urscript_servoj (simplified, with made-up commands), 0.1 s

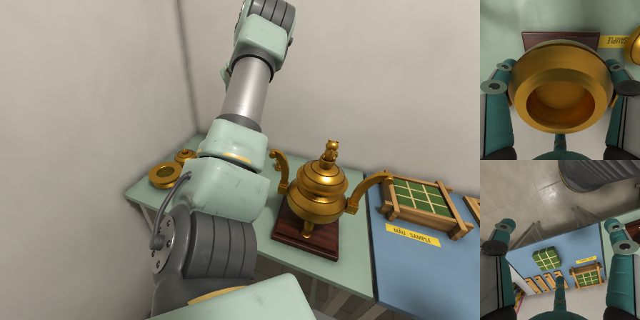R joints 117 17 -86 89 -108 126 122, 452 -33 287, 0 0 -100, 0 100 0, 142, tips 0 -82 147, 71 41 147, -71 41 147. L joints 144 40 109 81 -134 -64 -85, 216 717 119, 0 0 -100, -98 18 0, 142, tips 0 80 146, 69 -38 147, -71 -40 146. Torso joints 248. Base. Head 74 37. Camera 49 86 518, 22 77 -60, 96 -28 0
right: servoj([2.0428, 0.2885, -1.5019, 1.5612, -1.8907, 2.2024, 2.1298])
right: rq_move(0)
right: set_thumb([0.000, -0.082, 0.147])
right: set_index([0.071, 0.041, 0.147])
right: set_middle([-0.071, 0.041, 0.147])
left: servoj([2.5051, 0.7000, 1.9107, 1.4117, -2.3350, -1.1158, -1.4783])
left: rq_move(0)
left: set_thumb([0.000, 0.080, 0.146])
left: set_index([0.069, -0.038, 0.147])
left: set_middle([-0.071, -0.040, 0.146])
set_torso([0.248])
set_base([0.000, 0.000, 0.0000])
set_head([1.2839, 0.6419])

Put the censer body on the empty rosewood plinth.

right: servoj([2.0433, 0.2857, -1.5027, 1.5579, -1.8908, 2.2029, 2.1289])
left: servoj([2.4997, 0.7069, 1.9150, 1.4140, -2.3333, -1.1076, -1.4848])
left: set_thumb([0.000, 0.081, 0.146])
left: set_index([0.070, -0.039, 0.147])
left: set_middle([-0.072, -0.041, 0.146])
set_base([0.000, 0.000, -0.0002])
